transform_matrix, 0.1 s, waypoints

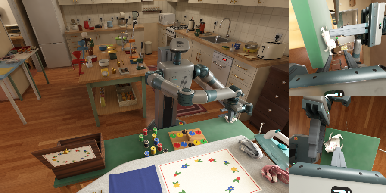R 529 244 821, 1 17 -99, 100 2 1, 0. L 446 229 824, 0 -100 1, 0 1 100, 50. Base. Camera 1242 -607 1633, -82 21 -54, 27 96 -3
right matrix: -0.018 1.000 0.006 0.529 0.986 0.016 0.168 0.244 0.168 0.009 -0.986 0.821; gripper: 0.000
left matrix: 1.000 0.001 -0.004 0.446 -0.004 0.009 -1.000 0.229 -0.001 1.000 0.009 0.824; gripper: 0.050
base: 0.000 0.000 0.000

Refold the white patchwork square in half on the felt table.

right matrix: -0.017 1.000 0.005 0.530 0.986 0.016 0.169 0.245 0.168 0.008 -0.986 0.814
left matrix: 1.000 0.005 -0.002 0.446 -0.002 0.005 -1.000 0.229 -0.005 1.000 0.005 0.824
